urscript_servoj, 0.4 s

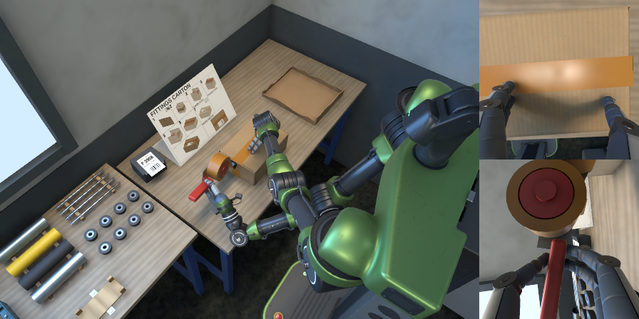R joints -46 21 46 -133 -86 -56, 621 41 175, 94 -32 -7, -6 3 -100, 16, tips 0 -20 145, 12 16 145, -12 11 144. L joints -44 50 35 30 -55 109, 584 -306 129, 23 -2 -97, -17 -99 -2, 126, tips 0 76 145, 12 -74 147, -12 -75 146. Torso joints 667. Base. Camera 100 555 1368, 34 -47 -82, -81 -59 1
servoj([-0.8018, 0.3614, 0.7975, -2.3156, -1.4951, -0.9765]) # right
rq_move(222) # right
set_thumb([0.000, -0.020, 0.145]) # right
set_index([0.012, 0.016, 0.145]) # right
set_middle([-0.012, 0.011, 0.144]) # right
servoj([-0.7760, 0.8707, 0.6079, 0.5272, -0.9639, 1.9007]) # left
rq_move(0) # left
set_thumb([0.000, 0.076, 0.145]) # left
set_index([0.012, -0.074, 0.147]) # left
set_middle([-0.012, -0.075, 0.146]) # left
set_torso([0.667])
set_base([0.000, 0.000, 0.0000])

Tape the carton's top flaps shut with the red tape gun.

servoj([-0.7896, 0.3867, 0.7065, -2.3026, -1.5020, -0.9487]) # right
rq_move(253) # right
set_thumb([0.000, 0.006, 0.133]) # right
set_index([0.012, -0.005, 0.136]) # right
set_middle([-0.012, -0.007, 0.135]) # right
servoj([-0.7759, 0.8779, 0.5715, 0.5353, -0.9431, 1.8846]) # left
rq_move(15) # left
set_middle([-0.012, -0.069, 0.149]) # left
